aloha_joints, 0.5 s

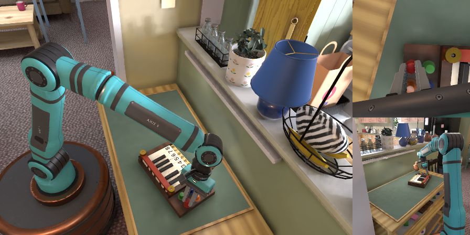R joints 0 15 98 -19 75 -63, 753 -65 58, -13 -32 -94, -93 35 1, 16. Camera 805 -502 863, -19 70 -68, 95 31 5
[-0.008, 0.259, 1.719, -0.334, 1.314, -1.091, 0.14]

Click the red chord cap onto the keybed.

[-0.005, 0.270, 1.740, -0.337, 1.283, -1.082, 0.00]
